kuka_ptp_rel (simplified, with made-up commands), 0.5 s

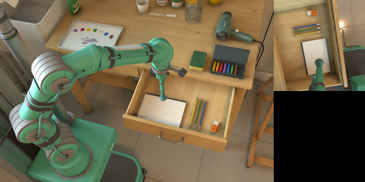R joints -50 -9 40 87 -20 73 30, 358 356 157, 0 0 -100, 0 -100 0, 40. Torso joints 344. Camera 583 -301 1239, -26 50 -82, 94 32 -11

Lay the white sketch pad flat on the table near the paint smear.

PTP_REL {A1 -1.02, A2 0.79, A3 1.80, A4 0.27, A5 1.16, A6 -3.50, A7 2.19}
